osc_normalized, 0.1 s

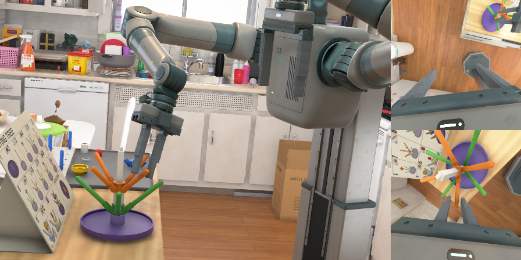R 602 97 1066, 33 26 -91, -94 -5 -35, 32. L 403 381 1343, 0 0 -100, 0 -100 0, 128. Camera 1136 1488 1519, -43 -88 -22, -90 42 9

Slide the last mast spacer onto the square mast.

[-0.043, -0.058, 0.103, 0.013, 0.003, -0.028, 0.30, 0.000, 0.000, 0.000, 0.000, 0.000, 0.000, -1.00]
